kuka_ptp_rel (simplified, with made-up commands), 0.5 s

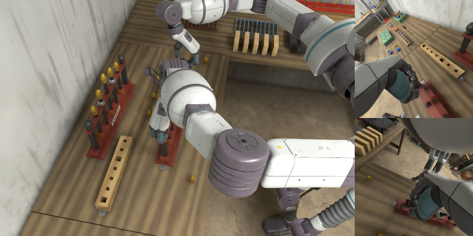R joints 68 78 -38 103 100 -110 -127, 537 -552 204, 23 -13 -96, -84 46 -27, 25, tips 21 36 153, 34 81 154, 9 82 154. L joints 127 3 -106 90 90 -93 146, 667 -184 203, -13 -22 -97, -47 -85 26, 24, tips 22 -37 152, 33 -82 154, 8 -80 153. Torso joints 451. Camera 724 554 1172, -9 -63 -77, -99 15 0

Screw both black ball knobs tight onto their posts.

R: PTP_REL {A1 -6.05, A2 7.82, A3 1.03, A4 0.35, A5 7.15, A6 25.39, A7 49.14}
R: GRIP(9.4)
R: SET_thumb({thumb_x 2.0, thumb_y 9.8, thumb_z -4.3})
R: SET_index({index_x -0.5, index_y -5.5, index_z -2.3})
R: SET_middle({middle_x 0.6, middle_y -5.0, middle_z -2.0})
L: PTP_REL {A1 -0.27, A2 6.94, A3 -0.22, A4 6.78, A5 -11.08, A6 19.52, A7 -53.90}
L: GRIP(8.0)
L: SET_thumb({thumb_x -1.5, thumb_y 5.7, thumb_z 2.5})
L: SET_index({index_x 0.6, index_y -2.1, index_z 0.6})
L: SET_middle({middle_x 0.2, middle_y -1.9, middle_z 1.0})
SET_torso({t1 2.3})
